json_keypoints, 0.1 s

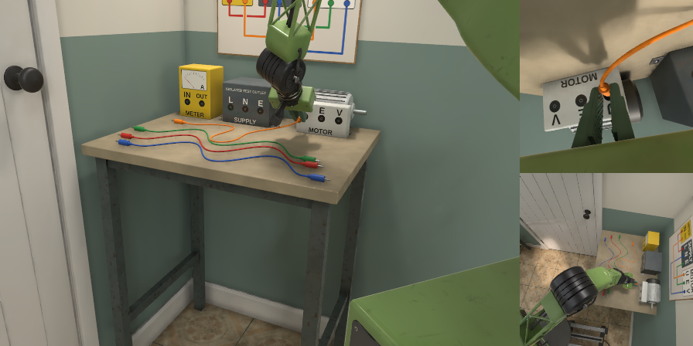R 967 -142 49, 52 -54 -66, 72 69 0, 12. Base. Camera -90 436 336, 86 -37 -35, -39 -92 3
{"arm": {"points": [904.3, -77.6, 128.3, 955.2, -153.3, 48.8, 978.2, -131.1, 48.8]}, "base": [0.0, 0.0, 0.000]}

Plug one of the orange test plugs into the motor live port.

{"arm": {"points": [908.8, -84.2, 129.2, 964.2, -155.8, 49.8, 978.5, -141.9, 49.8]}, "base": [-0.1, 0.2, 0.000]}
